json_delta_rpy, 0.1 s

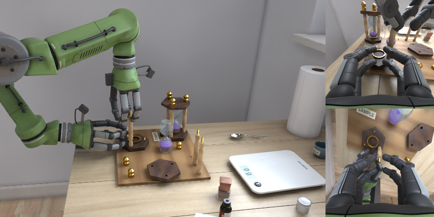R 447 55 127, 0 0 -100, 36 -93 0, 11, tips 18 -14 147, 18 14 147, -18 14 147, -18 -14 147. L 437 85 49, 98 11 -17, 11 -99 1, 13, tips 18 15 146, 18 -15 146, -18 -15 146, -18 15 147. Base. Camera 414 -733 506, 16 90 -41, 99 -16 4

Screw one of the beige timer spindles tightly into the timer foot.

{"right": {"position": {"x": 0.2, "y": 0.2, "z": -0.3}, "rotation": {"roll": 0.0, "pitch": 0.0, "yaw": 0.3}, "grip": 0.03, "middle": {"middle_x": 0.0, "middle_y": -1.8, "middle_z": 0.0}, "ring": {"ring_x": 0.0, "ring_y": 1.8, "ring_z": 0.0}}}
